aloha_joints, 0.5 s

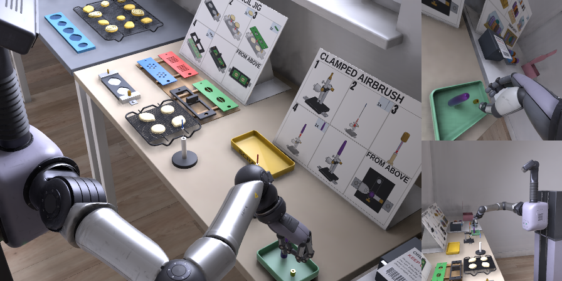R joints 146 91 33 117 -128 -92 95, 418 -423 67, 0 0 -100, 36 -93 0, 21, tips 13 22 105, 20 56 105, 6 56 105, -8 34 55. Torso joints 663. Base. Camera -240 -892 972, 53 59 -61, 74 -68 -1
[2.540, 1.589, 0.573, 2.037, -2.239, -1.606, 1.655, 0.26, 0.013, 0.022, 0.105, 0.020, 0.056, 0.105, 0.006, 0.056, 0.105, -0.008, 0.034, 0.055, 0.663, 0.000, 0.000, 0.000]

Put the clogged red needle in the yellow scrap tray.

[2.601, 1.584, 0.639, 2.035, -2.184, -1.699, 1.588, 0.26, 0.013, 0.022, 0.105, 0.020, 0.055, 0.105, 0.006, 0.056, 0.105, -0.008, 0.034, 0.055, 0.663, 0.000, 0.000, 0.000]
